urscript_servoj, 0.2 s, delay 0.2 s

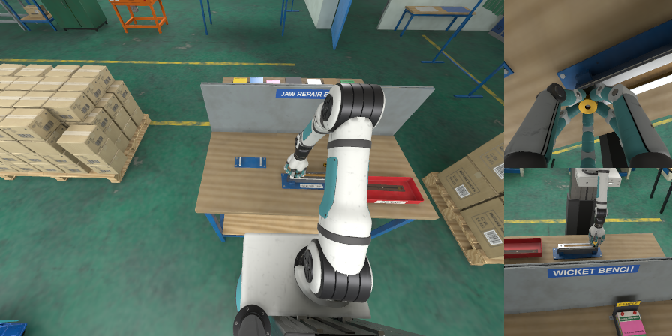R joints 4 47 106 0 27 165, 561 -31 94, -1 0 -100, -98 -20 1, 23, tips 0 -20 146, 18 -7 146, 11 15 146, -12 16 147, -18 -6 146. Torso joints 869. Base. Camera 14 188 944, 56 1 -83, 3 -100 0
servoj([0.0632, 0.8166, 1.8563, 0.0026, 0.4726, 2.8786])
rq_move(218)
set_thumb([0.000, -0.020, 0.146])
set_index([0.018, -0.007, 0.146])
set_middle([0.011, 0.015, 0.146])
set_ring([-0.012, 0.016, 0.147])
set_little([-0.018, -0.006, 0.146])
set_torso([0.869])
set_base([0.000, 0.000, 0.0000])

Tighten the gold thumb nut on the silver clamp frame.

servoj([0.0635, 0.8164, 1.8541, 0.0006, 0.4724, 2.7952])
rq_move(215)
set_thumb([0.000, -0.021, 0.146])
set_index([0.019, -0.007, 0.146])
set_middle([0.011, 0.016, 0.146])
set_ring([-0.013, 0.016, 0.147])
set_little([-0.019, -0.007, 0.146])
set_base([0.000, 0.000, 0.0002])
